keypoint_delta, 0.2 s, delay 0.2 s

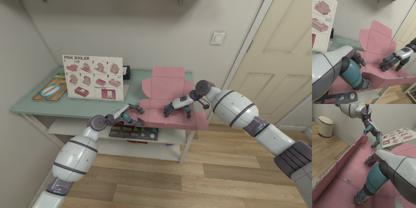R 137 665 524, -3 100 1, -100 -3 8, 119, tips 22 -13 151, 30 130 154, 6 131 155. L -98 645 498, 83 56 2, -7 15 -99, 57, tips 22 -19 153, 30 -96 155, 6 -96 154. Base. Head 6 47. Camera 1485, 0 73 69, 100 0 0

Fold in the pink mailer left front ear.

R502513500484503499505497498t499505501i500500500m500501500 L569501518500501505499502496t499497500i500500500m500500500 B500500500
